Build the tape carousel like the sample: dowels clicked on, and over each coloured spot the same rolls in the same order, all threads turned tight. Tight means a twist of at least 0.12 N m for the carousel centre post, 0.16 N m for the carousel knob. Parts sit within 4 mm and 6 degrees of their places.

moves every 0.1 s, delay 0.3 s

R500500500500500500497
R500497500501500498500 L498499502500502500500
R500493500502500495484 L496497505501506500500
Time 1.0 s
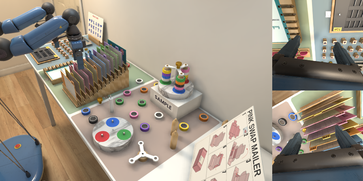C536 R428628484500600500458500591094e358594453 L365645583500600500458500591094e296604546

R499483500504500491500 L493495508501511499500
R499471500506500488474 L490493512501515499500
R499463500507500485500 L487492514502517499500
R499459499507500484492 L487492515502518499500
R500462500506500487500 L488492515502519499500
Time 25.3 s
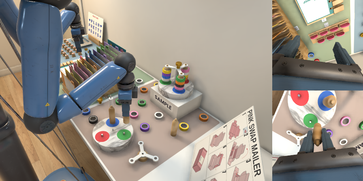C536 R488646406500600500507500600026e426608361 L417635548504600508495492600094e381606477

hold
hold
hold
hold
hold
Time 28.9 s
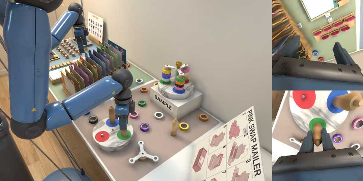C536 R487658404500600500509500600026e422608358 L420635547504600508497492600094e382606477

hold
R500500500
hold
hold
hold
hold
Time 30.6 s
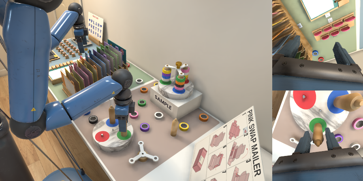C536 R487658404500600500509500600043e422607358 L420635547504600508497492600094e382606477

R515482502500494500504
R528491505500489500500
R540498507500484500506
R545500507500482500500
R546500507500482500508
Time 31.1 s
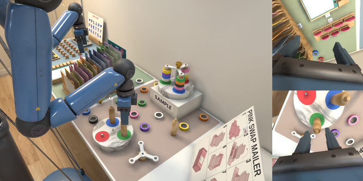C536 R492647405500600500503500600043e429610364 L420635547504600508497492600094e382606477

R546500507500482500500
R546500507500481499500
R546500507500481499503
R545500507500482499505
R543500507500482499500
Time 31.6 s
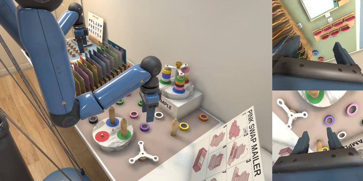C536 R517647409499600501469499595051e450612377 L420635547504600508497492600094e382606477

R539501507500483500500
R528507505500488500500
R517512502500494499500
R508509501500498499500
hold
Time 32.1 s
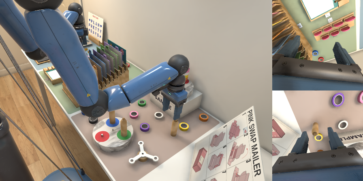C536 R540648413499600500439499579056e469608384 L420635547504600508497492600094e382606477

hold
hold
R499513499500500500494
R499526498500500500486
R499531498
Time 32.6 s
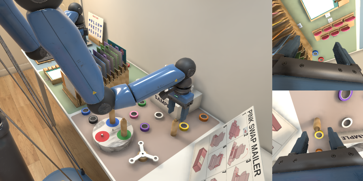C536 R543651413500600500436500577056e470608384 L420635547504600508497492600094e382606477

R499530498500500500492
R499521499
R499510500
hold
R500500500
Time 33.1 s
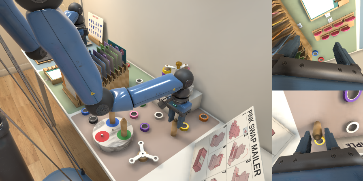C536 R543665412499600500436499577039e469608383 L420635547504600508497492600094e382606477

R500499500500500499475
R500500500
hold
hold
hold
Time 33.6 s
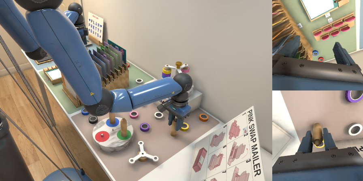C536 R543667412500600500436500577026e468608383 L420635547504600508497492600094e382606477

hold
R489491504
R476482509
R464482514
R455485517
R451487518500500501500
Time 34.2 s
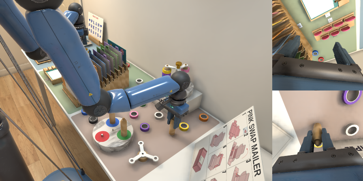C536 R538663414501600500436500577026e464609383 L420635547504600508497492600094e382606477

R451487517
R450488512
R449488506
R449487498
R449486491
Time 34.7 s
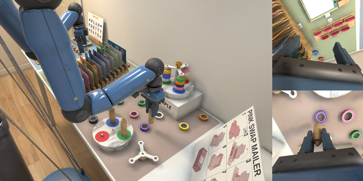C536 R512655423501600500436501577026e448612377 L420635547504600508497492600094e382606477

R451487483
R453488476
R456488472
R458489470
R460496470
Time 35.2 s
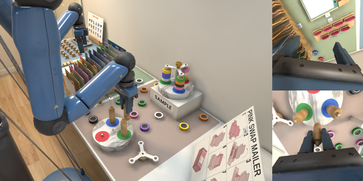C536 R485648417500600500436500577026e432610360 L420635547504600508497492600094e382606477

R465505472
R476517481
R488525491
R496518497
R499506499
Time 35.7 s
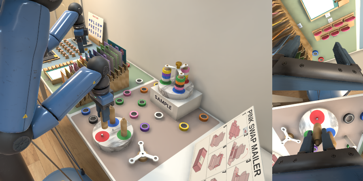C536 R465649402500600500436500577026e419600338 L420635547504600508497492600094e382606477

hold
hold
R500504500
R500508500
R500509501
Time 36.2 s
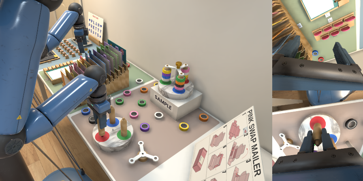C536 R464654401500600500436500577026e418599336 L420635547504600508497492600094e382606477

R500509501
R500509500
R500511500
R500514500
R500516500
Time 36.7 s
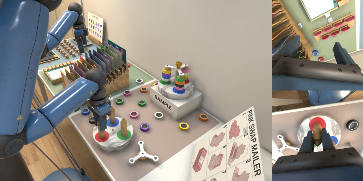C536 R464657402500600500436500577026e418599336 L420635547504600508497492600094e382606477

R500515500
hold
R500510500
R500505500
R500501500
R500499500
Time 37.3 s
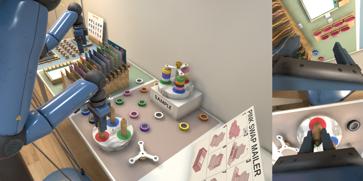C536 R464658402501600500436500577026e418599336 L420635547504600508497492600094e382606477

R500498500
hold
hold
R500499500500500500517
hold
R500500500
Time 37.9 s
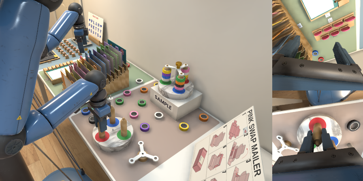C536 R464658402500600500436500577026e418599336 L420635547504600508497492600094e382606477

hold
hold
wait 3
R500486500
R499471501
R497463504
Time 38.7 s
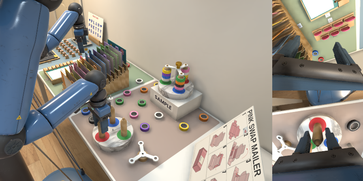C536 R464658402500600500436500577043e418599336 L420635547504600508497492600094e382606477

R495463507500499500503
R493475511501496500500
R491491516502491499507
R488504524503487499500
R483512531503484498505
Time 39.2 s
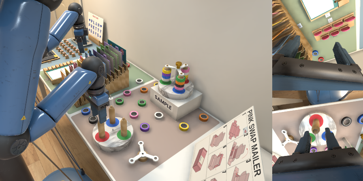C536 R462642404501600501435500576043e423600336 L420635547504600508497492600094e382606477

R480515534504483498500
R479516536505483498504
R480516536504483498500
R479516537504483498504
R479516537505483499500
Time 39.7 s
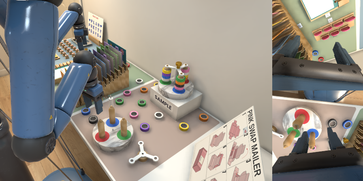C536 R454646419503600507417499555057e440604339 L420635547504600508497492600094e382606477

R479516536505483499504
R481515532505483498500
R484515528504484498500
R487519523503488499500
R489524518502492500500
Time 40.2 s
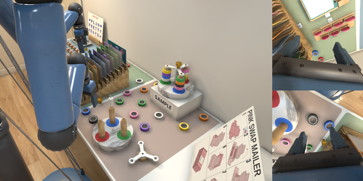C536 R442656439503599516403499526065e447609352 L420635547504600508497492600094e382606477

R493528511501496500500
R497528506
R499517502
R500505500
hold
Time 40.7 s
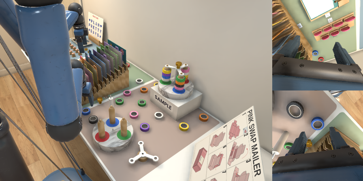C536 R437668450502598520400500509065e447610359 L420635547504600508497492600094e382606477

hold
R500508499500500500494
R499515499500500500491
R499513499
R500507500
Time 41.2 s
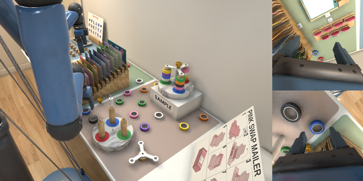C536 R436672450502598520400500509065e447610359 L420635547504600508497492600094e382606477

hold
R500501500
R500500500500500500483
R500500500
hold
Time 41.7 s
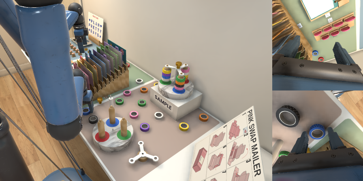C536 R436677450502598520400500509056e447610359 L420635547504600508497492600094e382606477

hold
R500500500500500500495
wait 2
R507491495500504500500
R515482489500509500500
R522474484501513500500
R527468482500516500500
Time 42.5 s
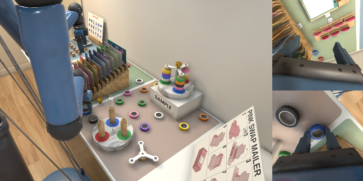C536 R437675449502598520401500512043e447610358 L420635547504600508497492600094e382606477

R528465480500517499500
R528466480500517499500
R528466481499517500500
R528466481499517500500
R527468482500518499500
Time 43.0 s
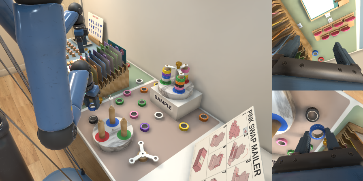C536 R452658439508598520408499540043e444608348 L420635547504600508497492600094e382606477

R525471483500518499500
R521476485499517500500
R518482487499516500500
R518487488500513499500
R519492487500508499500
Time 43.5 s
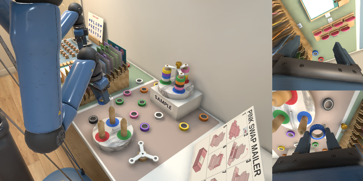C536 R465642429513598516426499567043e437607346 L420635547504600508497492600094e382606477

R514504490500504500500
R508514494
R504512497
hold
hold
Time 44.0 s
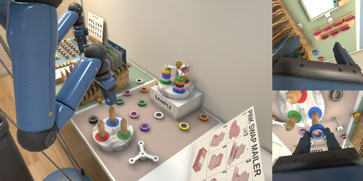C536 R473641424516598514436500577043e432606346 L420635547504600508497492600094e382606477

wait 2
R500507500
R499515500
R499521499
R500524499
R500529500
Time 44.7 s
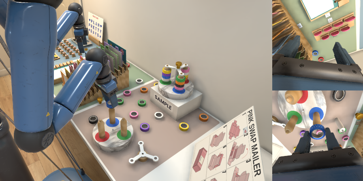C536 R474645423516598513436500577043e431606345 L420635547504600508497492600094e382606477

R500533500
R500532500
R500527500
R500517500
R500508500500500500511
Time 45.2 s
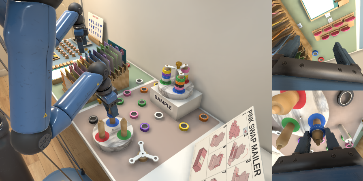C536 R474660423516598513436500577043e430605343 L420635547504600508497492600094e382606477

R500503500
R499501500
hold
R500500500
hold
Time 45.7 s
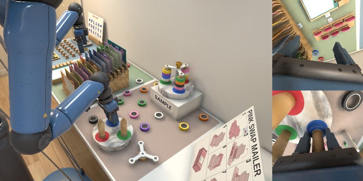C536 R474667423516598513436500577043e430605343 L420635547504600508497492600094e382606477

hold
hold
R507491505
R514483511499499500503
R516488514498493501500
R516497514496487503506
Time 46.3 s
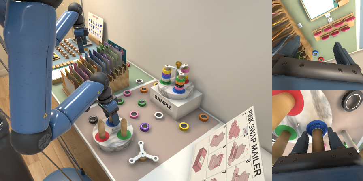C536 R474667424516598513436500577054e430606345 L420635547504600508497492600094e382606477

R518503515494484504500
R520505516494483504503
R521507517494483504500
R521508517494483504503
R519508515494483504500
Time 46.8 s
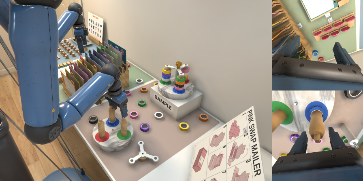C536 R483664432509599509422501563063e436610361 L420635547504600508497492600094e382606477

R517508513495485503500
R517513513497490502500
R516516513
R510511508
hold
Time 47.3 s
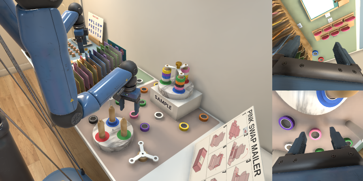C536 R494669440500600500407500536066e447612377 L420635547504600508497492600094e382606477

hold
R499499500
hold
hold
R500508500500500500493
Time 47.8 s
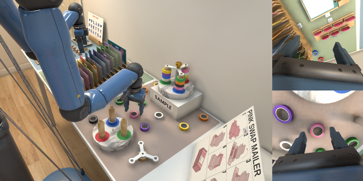C536 R498673443500600500406500535066e449611380 L420635547504600508497492600094e382606477

R500515499500500500490
R500513499
R500507500
R500503500
hold
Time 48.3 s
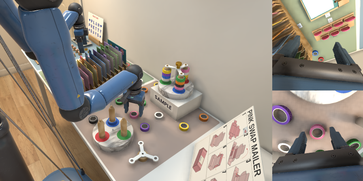C536 R498677443500600500406500535056e449611380 L420635547504600508497492600094e382606477

hold
R500500500500500500483
hold
hold
R500500500
hold
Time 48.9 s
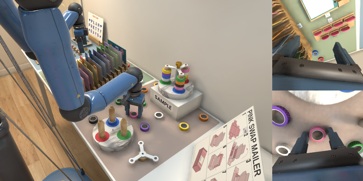C536 R498678443500600500406500535056e449611380 L420635547504600508497492600094e382606477

hold
R500500500500500500496
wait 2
R499482499
R497463497
R491455493
R485453488
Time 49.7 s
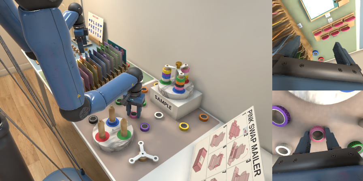C536 R498677443500600500406500535042e449611379 L420635547504600508497492600094e382606477

R479455483
R474459479500500500500
R470465475502500499500
R468470473503500498500
R468479474
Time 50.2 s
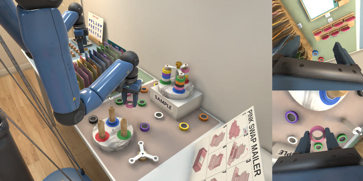C536 R490653437500600500406500535042e443612372 L420635547504600508497492600094e382606477

R471488476
R482500485499500502500
R492508494497500503500
R498507498
hold
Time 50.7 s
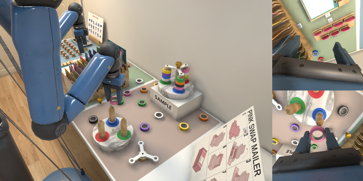C536 R474641424503600503406501535042e435609357 L420635547504600508497492600094e382606477

R500500500
hold
R499501499
R500509500
R500519500499500500500
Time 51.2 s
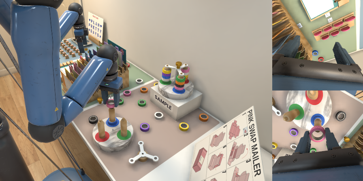C536 R473644423500600501406500535042e435609357 L420635547504600508497492600094e382606477

R500527500
R500533500
R500536500
R499533500
R499522499
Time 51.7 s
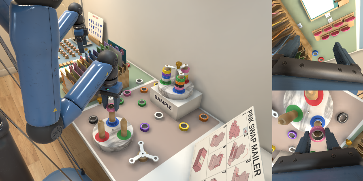C536 R473653423500600500406500535042e434609355 L420635547504600508497492600094e382606477

R500510500500500500512
R500503500
R500501500
hold
hold
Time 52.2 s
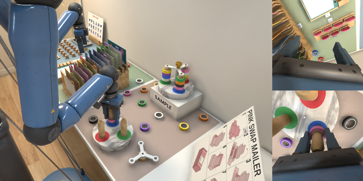C536 R473666423500600500406500535042e433609354 L420635547504600508497492600094e382606477

hold
hold
hold
R500486500
R500471500
R500459500
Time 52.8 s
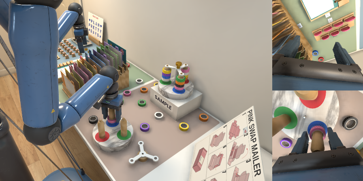C536 R473666423500600500406500535054e433609354 L420635547504600508497492600094e382606477

R499453500501500500500
R496457502503500499500
R493465503505499498503
R491479504503496498500
R489494504501492499505
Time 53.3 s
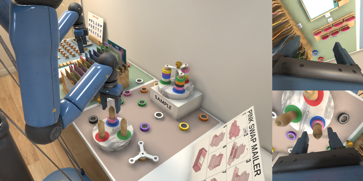C536 R473647423501600501406500535054e434609355 L420635547504600508497492600094e382606477

R484505507499487500500
R478511510497485501503
R474515512496484502500
R473518512496483502503
R474519511498483501500
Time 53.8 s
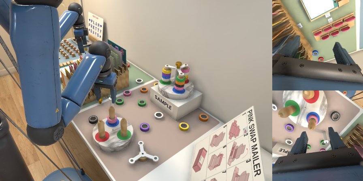C536 R466641426502600504402501520062e437609354 L420635547504600508497492600094e382606477

R476520510500483500500
R480525509500487500500
R484531507500491501500
R490536504
R496539501
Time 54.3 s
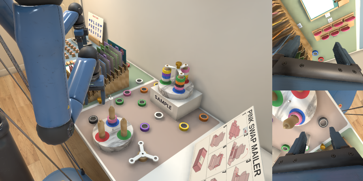C536 R452652432501600500401501489065e443610355 L420635547504600508497492600094e382606477

R499533500
R500523500501500500500
R500512500
hold
hold
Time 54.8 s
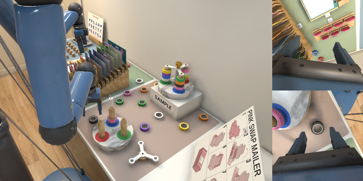C536 R448671434500600500401500483065e444610354 L420635547504600508497492600094e382606477

hold
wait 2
R500508499500500500494
R500516499500500500491
R500514500
R500507500
